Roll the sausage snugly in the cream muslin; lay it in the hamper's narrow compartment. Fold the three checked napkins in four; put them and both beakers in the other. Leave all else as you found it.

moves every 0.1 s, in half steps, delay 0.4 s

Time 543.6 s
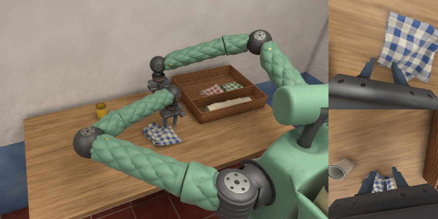C539 R501723550504599491591500542049e620629549 L517746524499600503411500455047e440680423

hold
L502500499499500503500
L502502499498500505493
L501500497
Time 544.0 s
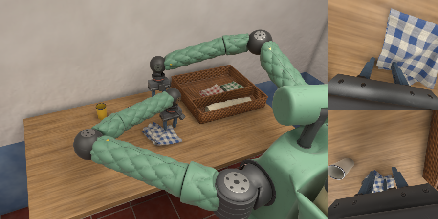C539 R501723550504599491591500542049e620629549 L517749524499600503411500455047e441681424

L498500496500500500486
L496500495500500500500
L496500495500500500493
L494500496
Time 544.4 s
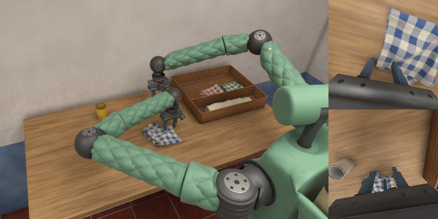C539 R501723550504599490591500542049e620629549 L517749524496600502411498455040e441680425

L496500495501500502493
L495500493
L495500493498500501494
L494500496
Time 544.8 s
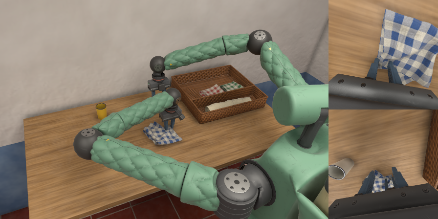C539 R501723550504599491591500542049e620629549 L515749523497600502411498455026e440680423

L494500496500500500495
L494500496
L496500495501500502495
L496500495
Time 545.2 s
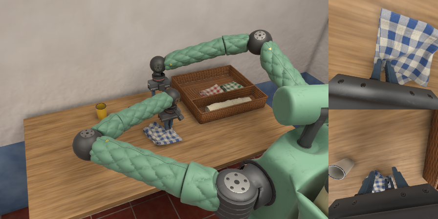C539 R501723550504599491591500542049e620629549 L514749522496600501411497455013e440680422

hold
hold
hold
hold
